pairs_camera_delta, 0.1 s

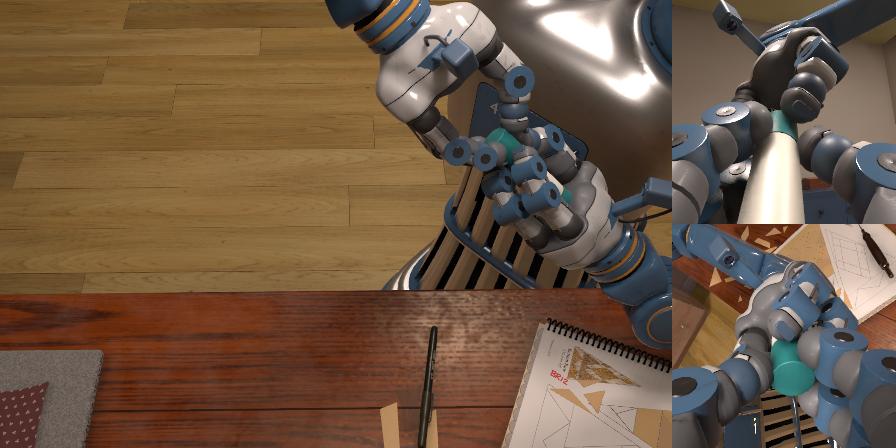R 135 -82 614, 69 63 34, -70 70 12, 12, tips 0 -17 116, 16 16 118, -16 19 118. L 164 -56 632, -72 -61 -34, 36 -74 57, 10, tips 0 18 115, 17 -15 118, -17 -15 117. Camera 1501, 0 -61 -79

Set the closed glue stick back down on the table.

R: position x=-1 y=+0 z=-1 rotation rx=+0.0 ry=+0.0 rz=+0.1 grip=-12 thumb thumb_x=+0 thumb_y=+6 thumb_z=-3 index index_x=-1 index_y=-5 index_z=-3 middle middle_x=+2 middle_y=-5 middle_z=-2 | L: position x=+1 y=+0 z=+0 grip=-3 thumb thumb_x=+0 thumb_y=-1 thumb_z=+0 index index_x=+0 index_y=+1 index_z=+0 middle middle_x=+1 middle_y=+1 middle_z=+0
